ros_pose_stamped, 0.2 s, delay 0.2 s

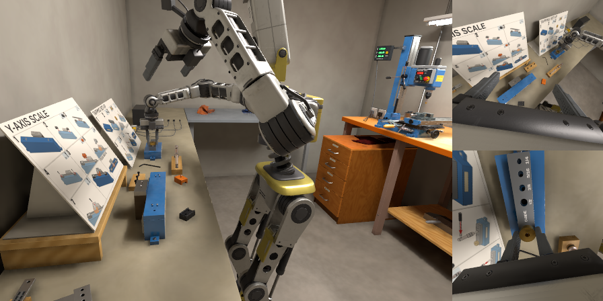R 483 -430 82, 0 0 -100, -100 -8 0, 30. L 423 189 452, 41 -62 -67, -79 -60 8, 110. Base. Camera 449 893 480, -25 -92 -32, -97 24 5
right_pose: {position: {x: 0.4828, y: -0.4298, z: 0.0824}, orientation: {x: -0.735, y: 0.678, z: 0.001, w: 0.001}}
right_gripper: {position: 0.0305}
left_pose: {position: {x: 0.4227, y: 0.1888, z: 0.4519}, orientation: {x: 0.825, y: -0.392, z: 0.348, w: 0.213}}
left_gripper: {position: 0.1100}
base: {forward: 0.0000, left: 0.0000, turn_left: 0.000}

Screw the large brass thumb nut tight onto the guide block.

right_pose: {position: {x: 0.4847, y: -0.4315, z: 0.0813}, orientation: {x: -0.375, y: 0.927, z: 0.001, w: 0.002}}
right_gripper: {position: 0.0207}
left_pose: {position: {x: 0.4232, y: 0.1887, z: 0.4517}, orientation: {x: 0.825, y: -0.392, z: 0.347, w: 0.213}}
